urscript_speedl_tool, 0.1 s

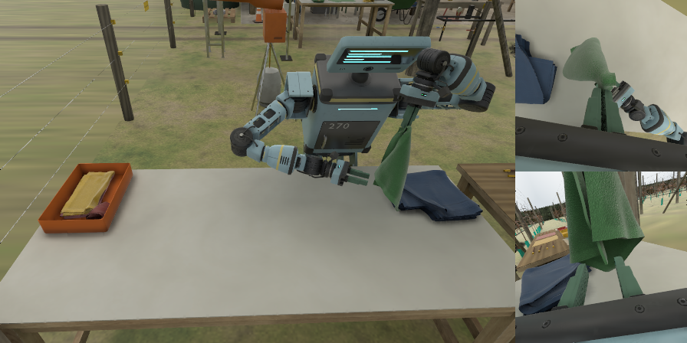R 424 750 999, 92 3 -40, -40 -1 -92, 39. L 506 503 979, -20 96 -19, -97 -23 -11, 3. Base. Camera 931, 1 58 81, 100 -1 0

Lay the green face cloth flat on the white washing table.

speedl(in_tool([0.000, 0.000, 0.000, 0.00, 0.00, 0.00]), a=5) # right
rq_move(166) # right
speedl(in_tool([0.000, 0.000, 0.000, 0.00, 0.00, 0.00]), a=5) # left
rq_move(250) # left
set_base([0.000, 0.000, 0.00])
